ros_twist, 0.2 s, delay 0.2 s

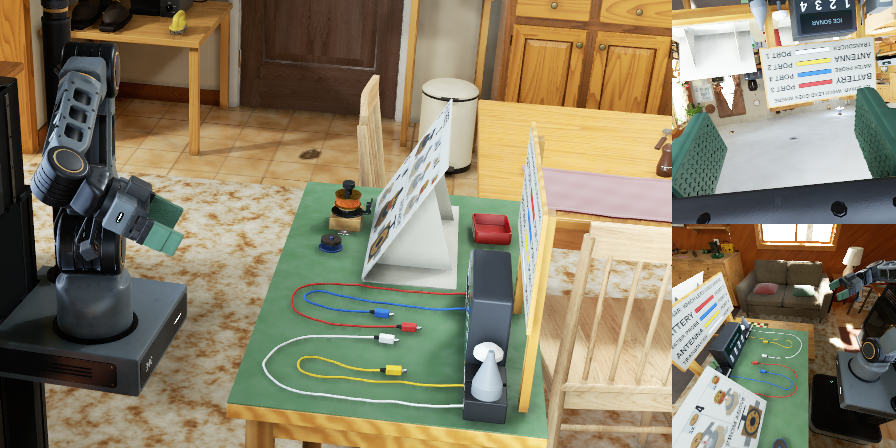R 280 -212 301, 85 25 -47, -30 95 -3, 94. Base. Camera 775 -1732 1056, -14 90 -42, 98 18 5

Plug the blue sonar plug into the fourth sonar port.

twist: {linear: {x: 0.098, y: 0.095, z: -0.130}, angular: {x: -0.69, y: 0.40, z: 0.91}}
gripper: {position: 0.094}
cmd_vel: {linear: {x: 0.000, y: 0.000}, angular: {z: 0.00}}
